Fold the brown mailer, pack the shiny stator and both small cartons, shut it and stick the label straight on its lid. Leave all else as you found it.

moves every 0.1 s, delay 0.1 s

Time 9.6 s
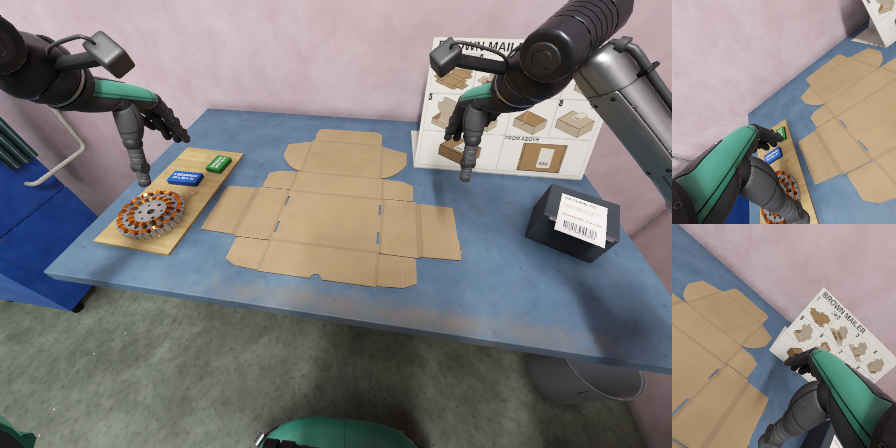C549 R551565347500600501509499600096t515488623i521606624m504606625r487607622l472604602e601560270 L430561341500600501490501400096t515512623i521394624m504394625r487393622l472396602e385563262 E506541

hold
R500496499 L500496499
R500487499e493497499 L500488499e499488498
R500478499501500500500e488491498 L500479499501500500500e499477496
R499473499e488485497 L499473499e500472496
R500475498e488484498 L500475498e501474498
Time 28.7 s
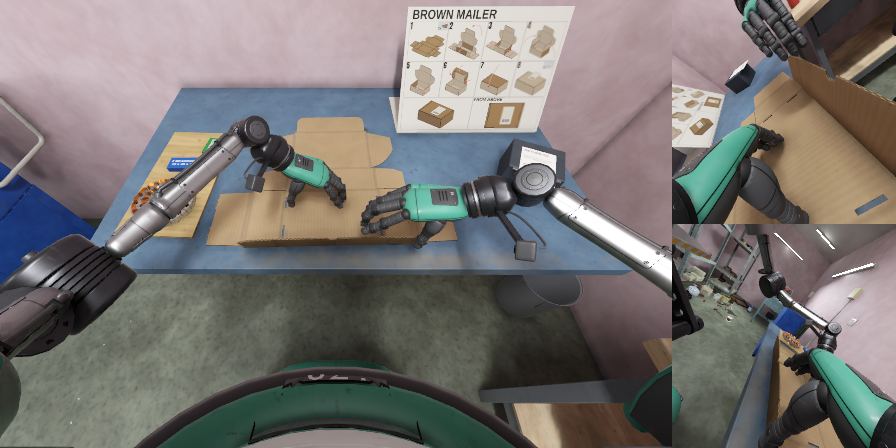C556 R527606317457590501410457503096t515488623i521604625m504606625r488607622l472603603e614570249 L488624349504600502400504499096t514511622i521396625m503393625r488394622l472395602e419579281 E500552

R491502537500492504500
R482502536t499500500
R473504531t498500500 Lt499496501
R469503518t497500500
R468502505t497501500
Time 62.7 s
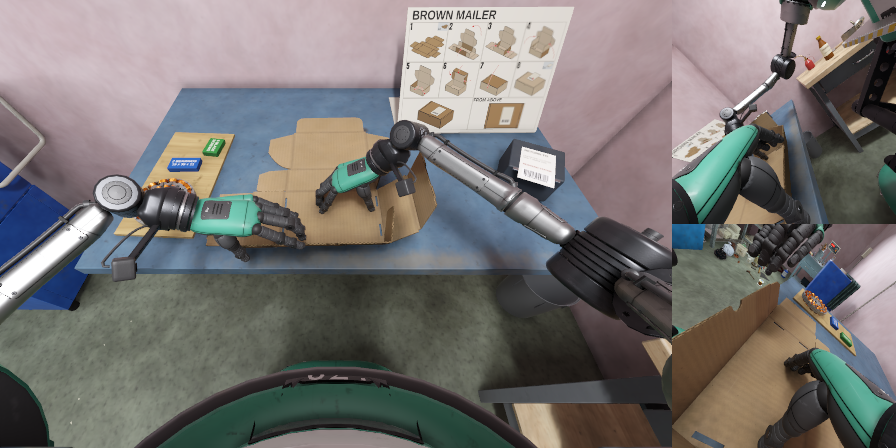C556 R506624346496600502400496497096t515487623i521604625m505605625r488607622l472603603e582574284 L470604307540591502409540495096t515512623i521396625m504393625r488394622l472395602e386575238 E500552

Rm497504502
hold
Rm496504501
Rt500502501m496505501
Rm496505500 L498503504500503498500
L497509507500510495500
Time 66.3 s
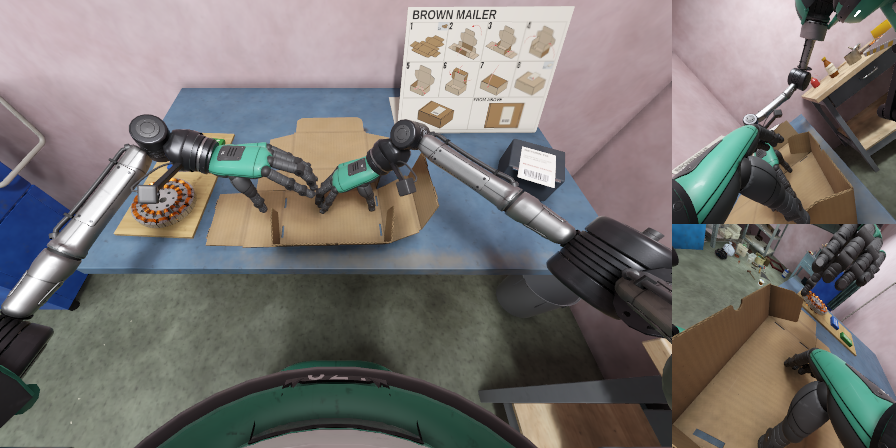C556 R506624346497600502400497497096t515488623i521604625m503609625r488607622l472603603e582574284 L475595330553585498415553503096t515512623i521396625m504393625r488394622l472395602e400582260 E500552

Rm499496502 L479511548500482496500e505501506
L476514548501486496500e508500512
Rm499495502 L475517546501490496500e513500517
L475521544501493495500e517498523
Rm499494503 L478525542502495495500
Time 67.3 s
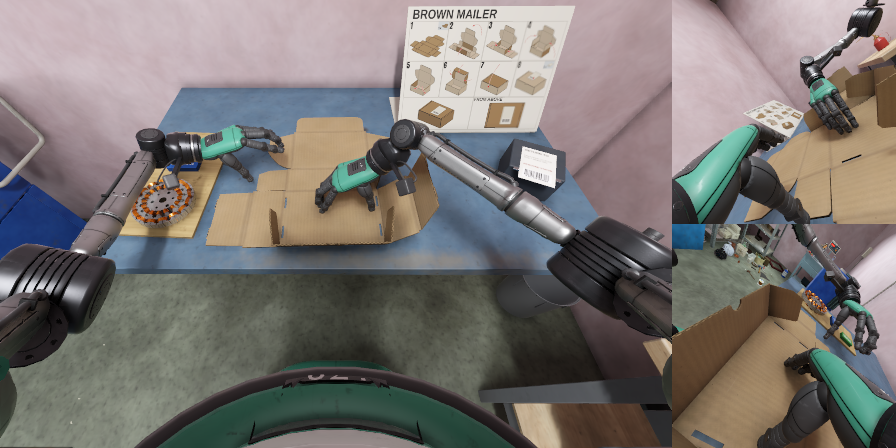C556 R506624346496600501400497497096t516487622i521604625m504609625r488607622l472603603e582574284 L455613371562576519427565477096t515512623i521396625m504393625r488394622l472395602e415578279 E500552

Rm499492503 L501508502500500500500
L500505502
Rm499491503
hold
Rm500490503
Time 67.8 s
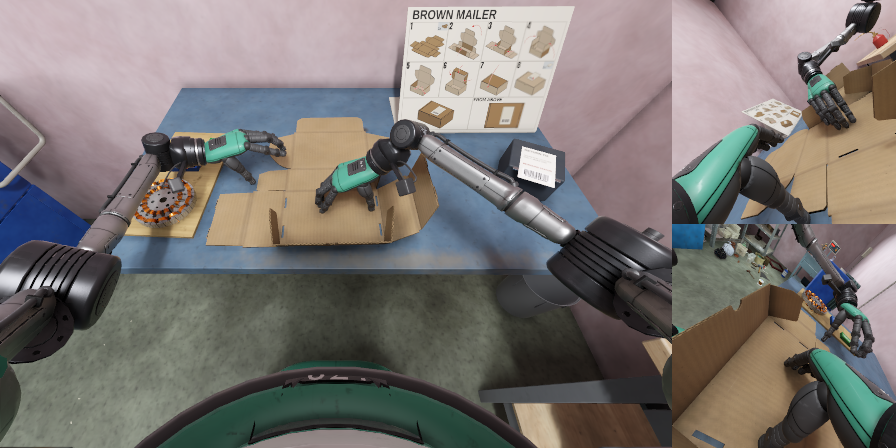C556 R506624346497600502400497498096t515488623i521604625m504609625r488607622l472603603e582574284 L456615372561577520427564477096t516512623i521396625m504393625r488394622l472395602e416578280 E500552

Lt499501500
Rm500490503
Rm500489503
L502504502t498501499
Rm500489503 L506503502
Rt499504500 L509502503
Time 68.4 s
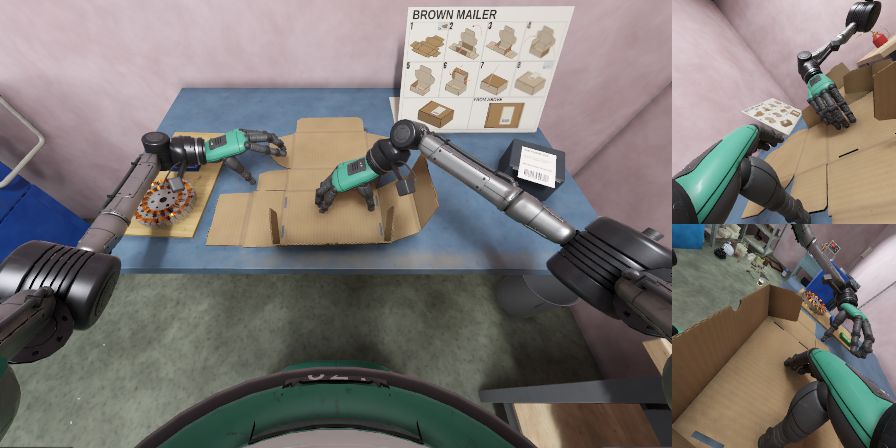C556 R506624346496600502400496498096t515488623i521604625m504608625r488607622l472603603e582574284 L456615372561577520427564477096t516513623i521396625m504393625r488394622l472395602e416578280 E500552

Rm500488502 L509502503t499499500
L507502502t500498500
L507502501
Rt499506502 L507502502t501498500
Rm500488503 L508502502t502499500
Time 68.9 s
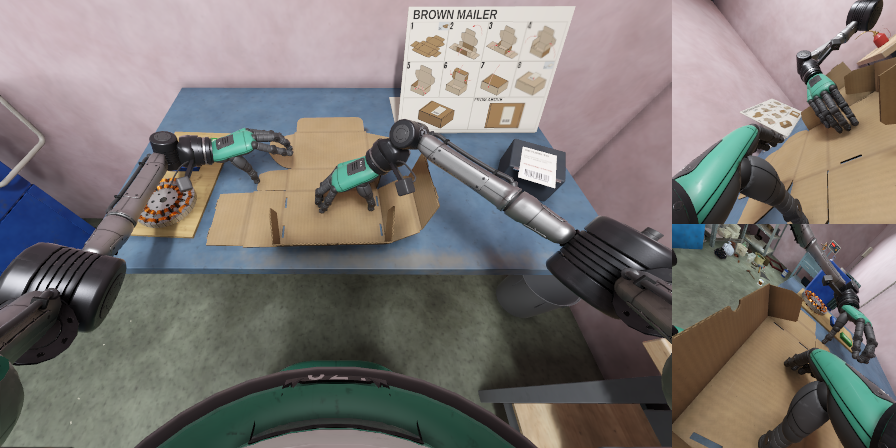C556 R506624346497600502400497498096t515488622i521604625m504607625r488607622l472603603e583574284 L460615372561577520427564477096t513515621i521396625m504393625r488394622l472395602e417579280 E500552

L506502502t501502499
Rt499505501 L504500501t502502500
L503497501
L501494502
L501494502t503498501
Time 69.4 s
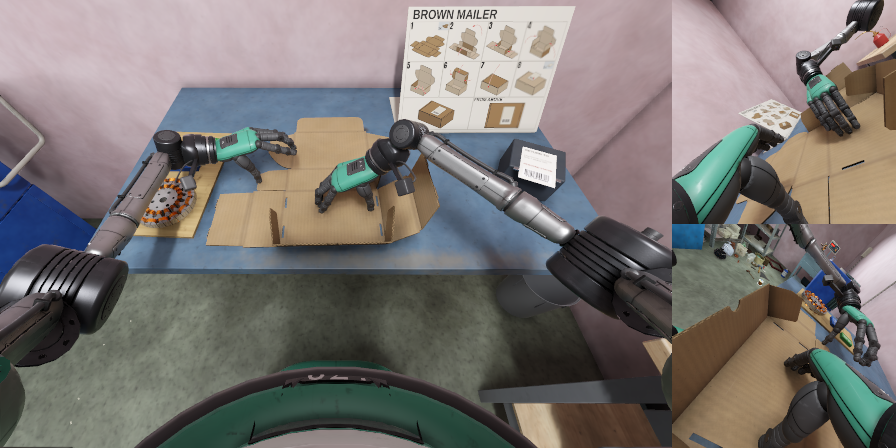C556 R506624346497600502400497498096t515488623i521604625m504607625r488607622l472603603e582574284 L462614372561577520427564477096t514518619i521396625m504393625r488394622l472395602e418580279 E500552

L500497502t501496503
Rm499488503 Lt500495503
hold
hold
hold
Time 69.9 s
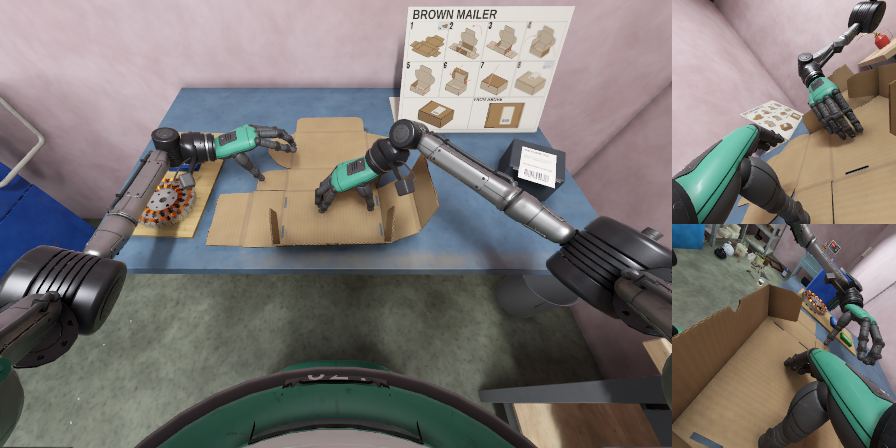C556 R506624346497600502400497498096t515489623i521604625m504607625r488607622l472603603e582574284 L462612372561577520427564477096t515512623i521396625m504393625r488394622l472395602e417580279 E500552

Rm500487503 L486499502
L474498501
L481503501
L496509502
L503511502
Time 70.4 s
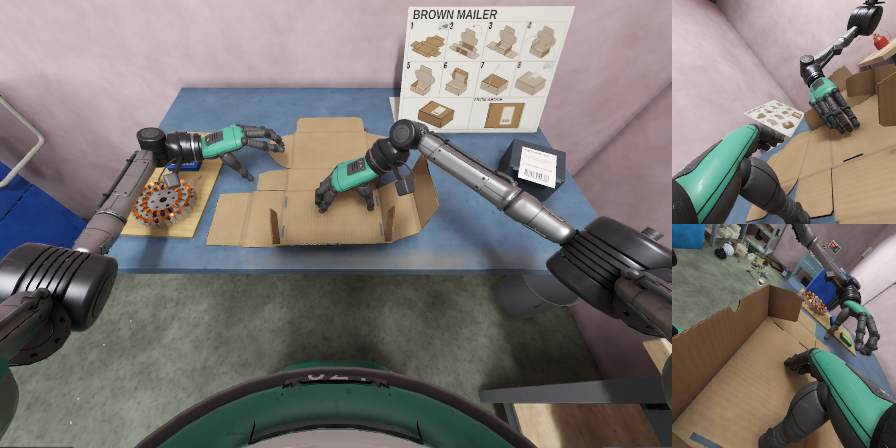C556 R506624346497600502400497498096t515489623i521604625m504607625r488607622l472603603e583574284 L455612372561576520427564477096t515512623i521396625m504393625r488394622l472395602e415578279 E500552

Rm500487503 L502510502
hold
hold
hold
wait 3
L504504501
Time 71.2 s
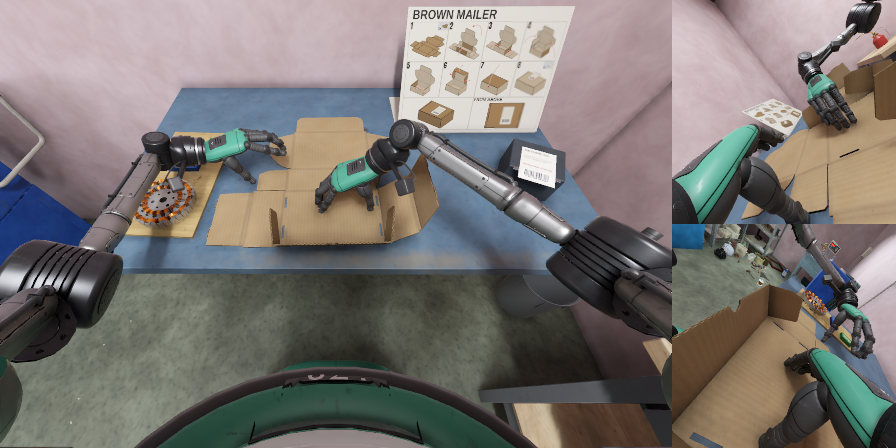C556 R505624346496600502400497498096t515489623i521604625m504607625r488607622l472603603e582574284 L456615372561577520427564477096t515512623i521396625m504393625r488394622l472395602e417578280 E500552

L508504501
L510504502
L509504502
L509504501
L510505501
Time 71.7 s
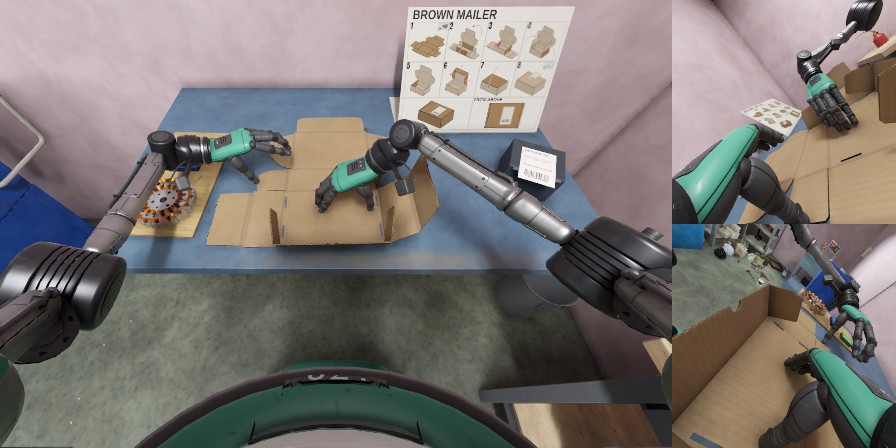C556 R506624346496600502400496498096t515489623i521604625m504607625r488607622l472603603e582574284 L459615372561577520426564477096t514514622i521396625m504393625r488394622l472395602e417579280 E500552

L510505502
L509505501t502497501
L508503501t503494502
Rm500487503 L506500501t504492503
L504497502t505489504
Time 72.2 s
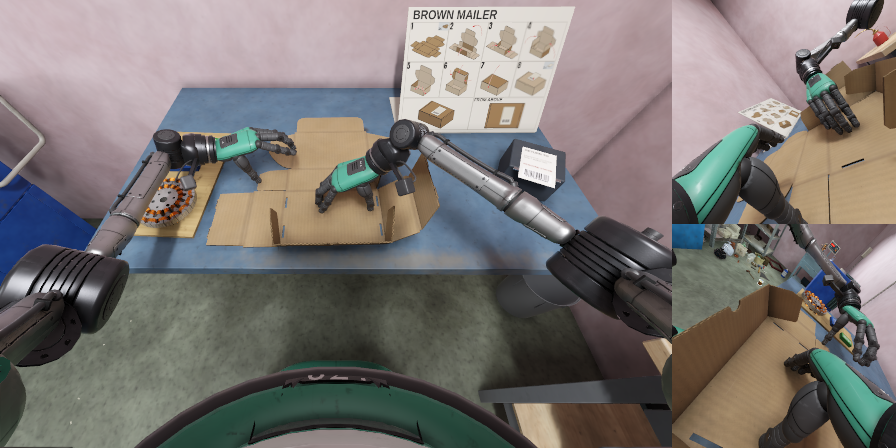C556 R506624346496600502400496498096t515489623i521604625m504606625r488607622l472603603e583574284 L462615372560578520426563477096t512519620i521396625m504393625r488394622l472395602e418580280 E500552

Rt500503501m500487503 L504495502t506487504
L504496501t507485505
L505499501t507484505
Lt507483505
hold
Rm500489502 Lt508483505
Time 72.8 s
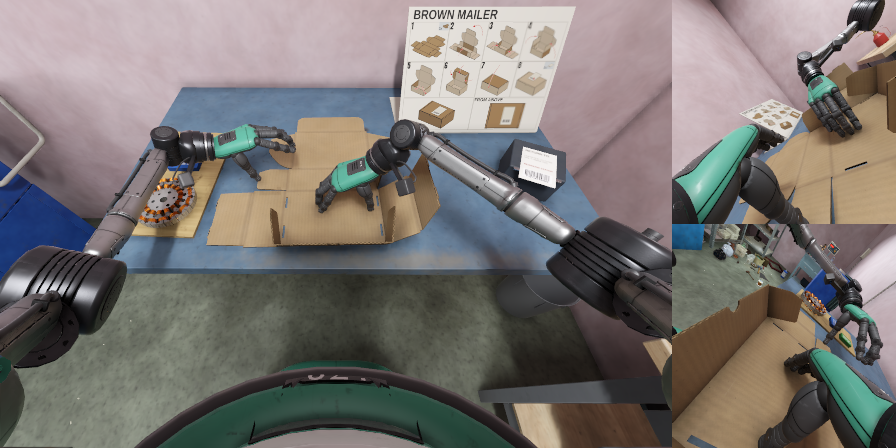C556 R506624346496600502400496498096t515488623i521604625m504605626r488607622l472603603e583574284 L462613372560578520426563477096t513518621i521396625m504393625r488394622l472395602e418580279 E500552

Rm500490502 L505499501t508484505e498500500
L505495501
L506492501t508485504
Rt499505501m500491503 L509489501t508486504
L512488501t508487504
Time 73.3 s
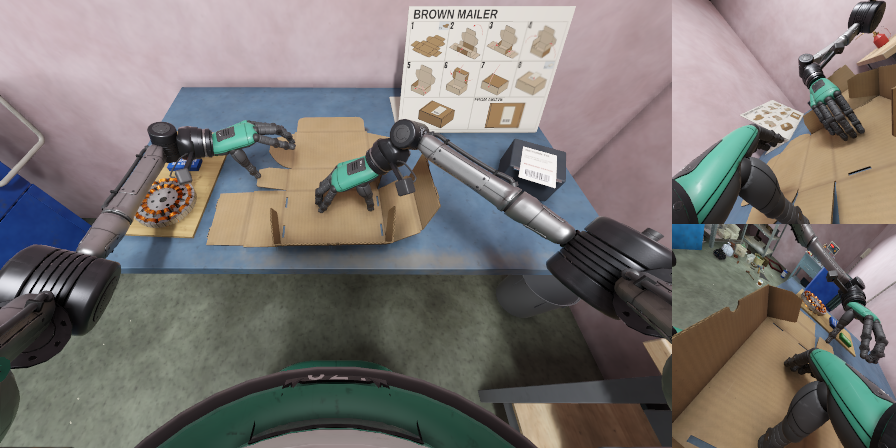C556 R505624346496600502400496498096t515488623i521604625m504605625r488607622l472603603e583574284 L462610372560578520426563477096t513517621i521396625m504393625r488394622l472395602e416579279 E500552

Rm500492503 L515487501
L518488501t508488504
L521489502t509488504
L523492502t509487504
L524495501
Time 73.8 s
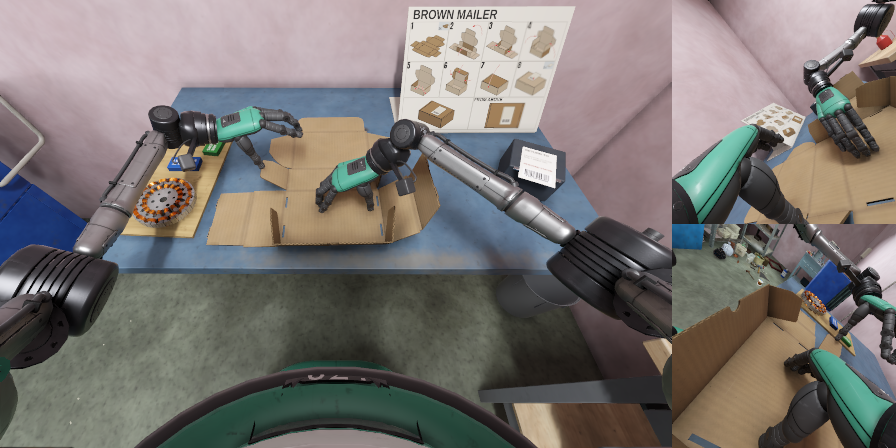C556 R506624346496600502400496498096t515489623i521604625m504606626r488607622l472603603e583574284 L468601372559578520425562477096t513520620i521396625m504393625r488394622l472395602e415579279 E500552

Rm500491502 L526499501t509486504
L526504501
Rt500503500 L520505501t508490503
Rm500492502 L503497501t506498500
L481491501t504506498
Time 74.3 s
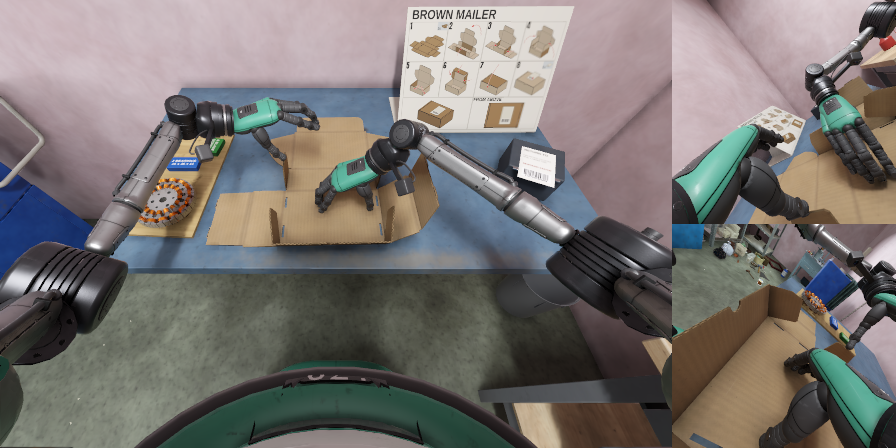C556 R505624346497600502400497498096t515489623i521604625m504607625r488607622l472603603e582574284 L477597372559578519425562477093t519503625i521396625m504393625r488394622l472395602e417579280 E500552

Rm500491502 L460502500t498505499
Rt500504501 L453522500t495505500
L459537501t495504500
L473541501t496502500
Rm500491503 L491535501
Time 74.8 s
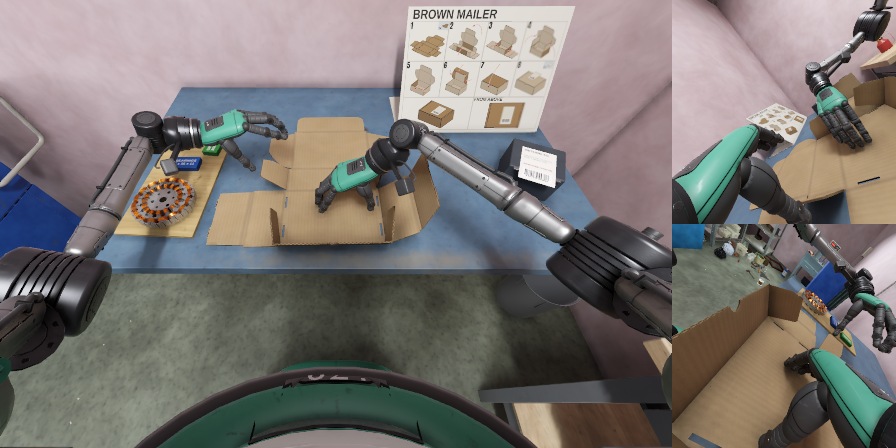C556 R506624346497600502400497498096t515488622i521604625m504606625r488607622l472603603e583574284 L457606371561576520427565477096t517512623i521396625m504393625r488394622l472395602e414579278 E500552

L507524502e506499504
L520511502t499500500
L523498502500500499500
L517485501501502496500
L512476501502503493500
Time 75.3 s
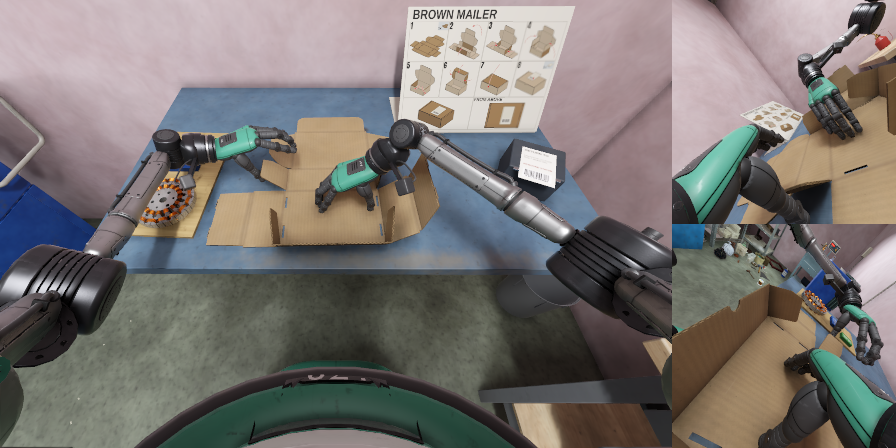C556 R505624346497600502400497498096t515489622i521604625m504606625r488607622l472603603e582574284 L463612372563575520428566477096t515512623i521396625m504393625r488394622l472395602e417580279 E500552

L516476501502503493500
Rm499491503 L523481501501503494500
Rt499504501 L529487501501503495500
L531494502501503497500
L532503502
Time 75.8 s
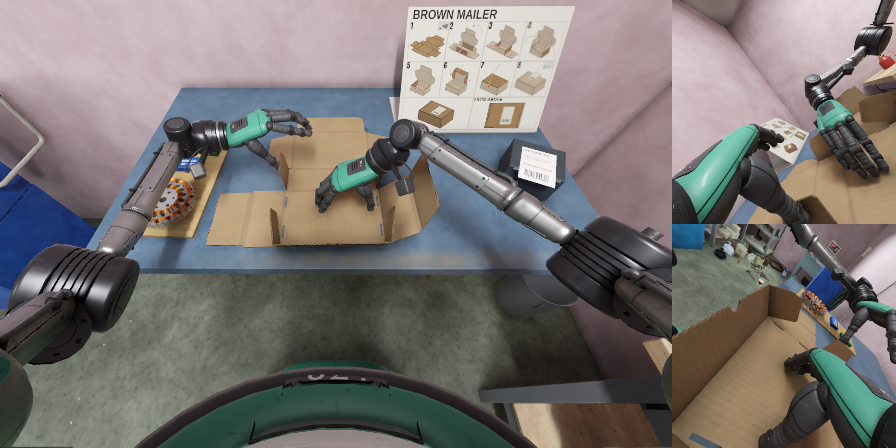C556 R505624346496600502400496498096t515489622i521604625m504606625r488607622l472603603e582574284 L475601371572567518434574484096t515513623i521396625m504393625r488394622l472395602e421581280 E500552

L530509503500500499500
L525515502
Rt500504501 L520519502t501498501
Rm500492502 L515521502
L510518502t501498501
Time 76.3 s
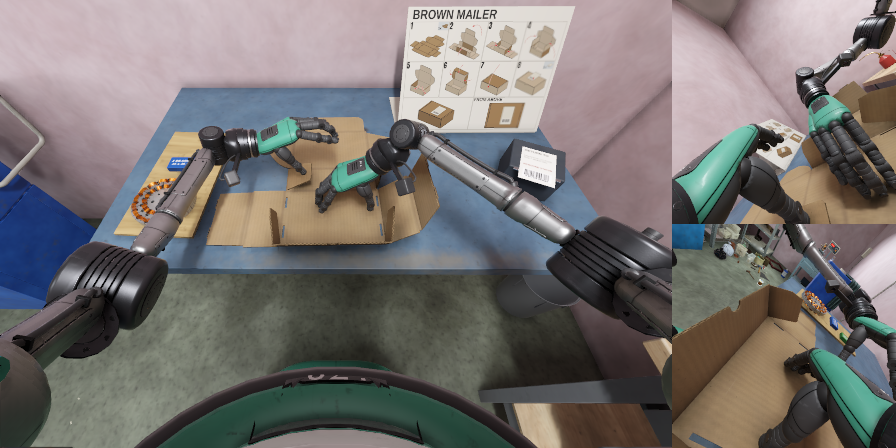C556 R505624346496600502400496498096t515489623i521604625m504606625r488607622l472603603e582574284 L489607371572567518435575485096t515513623i521396625m504393625r488394622l472395602e429582282 E500552

L504511502
L498500502
L489485502
L481477501
L474478501e479496497
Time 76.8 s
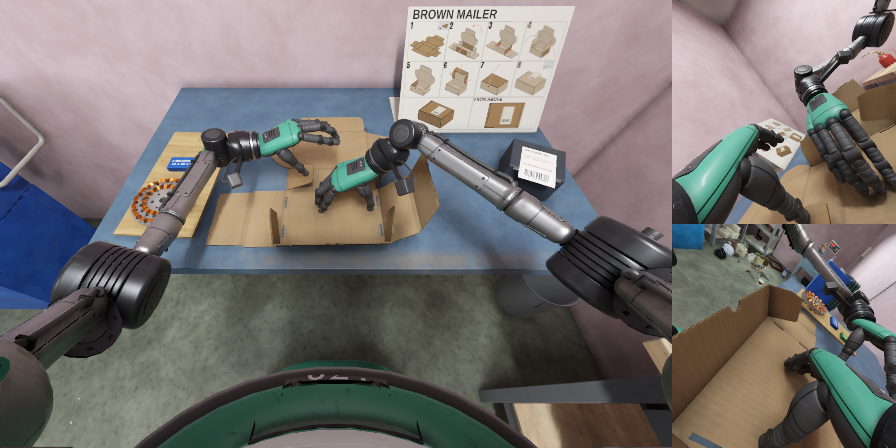C556 R505624346497600502400497498096t515489623i521604625m504606625r488607622l472603603e582574284 L488606371572567518435574485096t516511623i521396625m504393625r488394622l472395602e430582282 E500552

L473485501t499501500
L476492502
L483497502
Rm500493503 L492499502t500501500
L498501502
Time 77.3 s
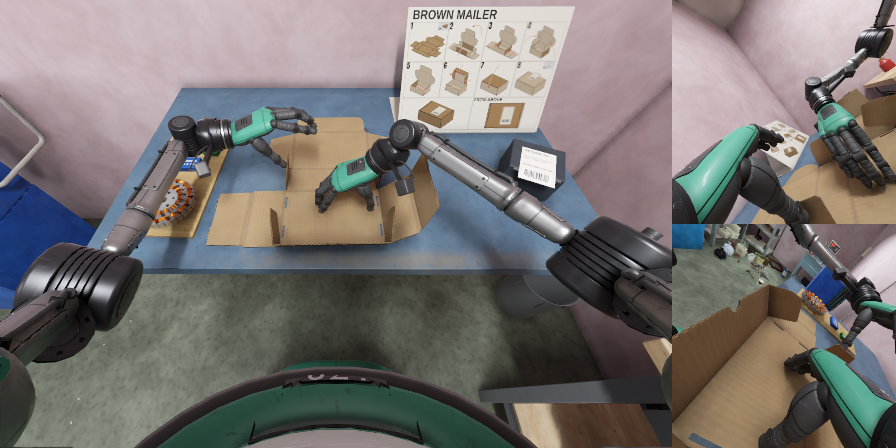C556 R506624346497600502400497498096t515489623i521604625m504606625r488607622l472603603e582574284 L476600371572567518435575485096t515512623i521396625m504393625r488394622l472395602e422581280 E500552

hold
hold
hold
hold
Rm499492502 L500502502
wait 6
Rm500493502 L480502492499500502500
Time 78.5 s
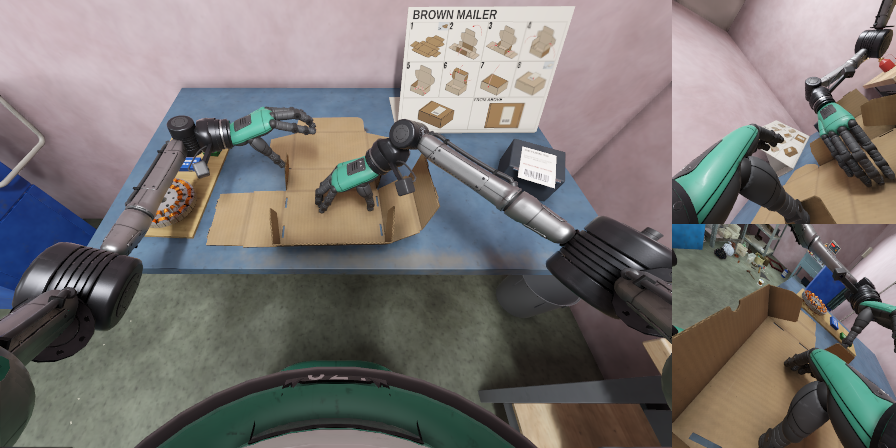C556 R506624346497600502400497497096t515489623i521604625m504606625r488607622l472603603e582574284 L476600371572567518435575485096t515512623i521396625m504393625r488394622l472395602e421580281 E500552

L460503481498501504500
L452503473498501504500
L455503470499501503500
L458504467499501504500e468501468
L460505466498502504500e469498468
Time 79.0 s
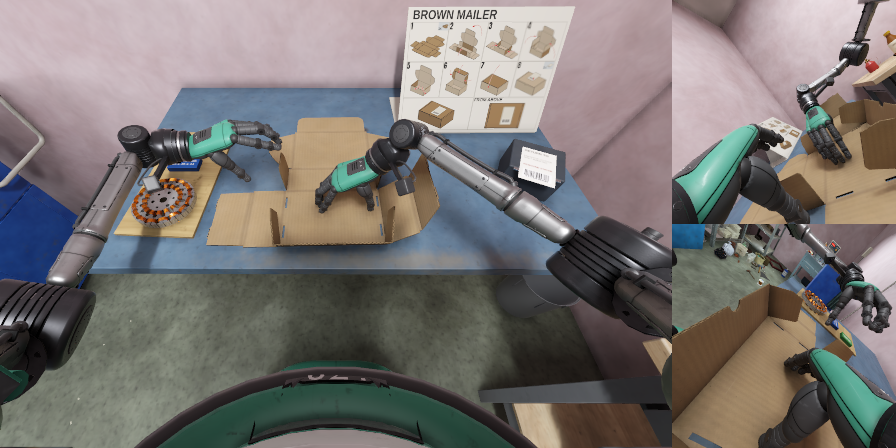C556 R506624346497600502400497498096t515489623i521604625m504606625r488607622l472603603e583574284 L455601358568572516430570484096t515512623i521396625m504393625r488394622l472395602e409583270 E500552

L461507467498502503500e474497470
L463511469498502503500
L469520476
Rm499493503 L477528484499501502500
L487525492
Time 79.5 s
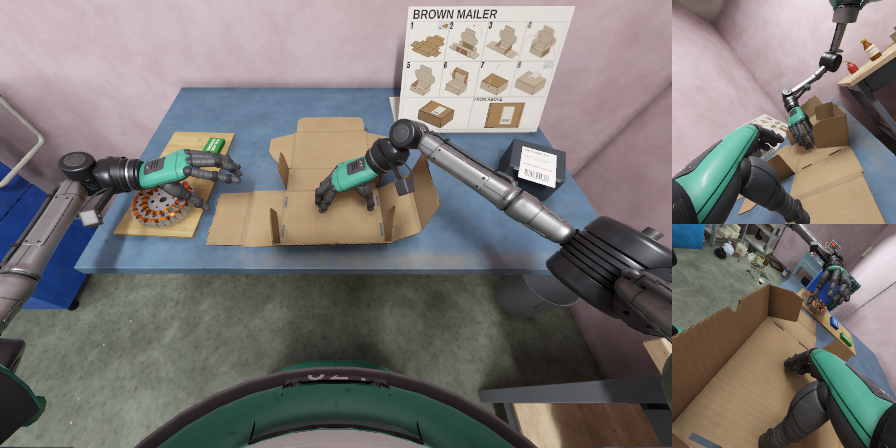C556 R506624346497600502400497498096t515489623i521604625m504606625r488607622l472603603e583574284 L436608341564576514426565485096t515512623i521396625m504393625r488394622l472395602e397582254 E500552

L496517499
L500512502
L501509502
L500506502
hold
